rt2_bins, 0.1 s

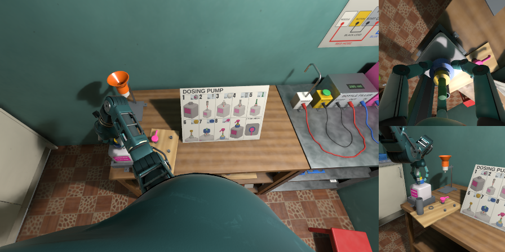R 418 376 158, 0 -1 -100, 40 -92 1, 45, tips 0 -31 152, 26 15 152, -27 15 152. Base. Head 8 58. Camera 98 10 878, 52 7 -85, 14 -99 0

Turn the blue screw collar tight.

0 128 128 128 127 128 87 204 128 128 128 128 128 128 128 128 128 128 128 128 128 128
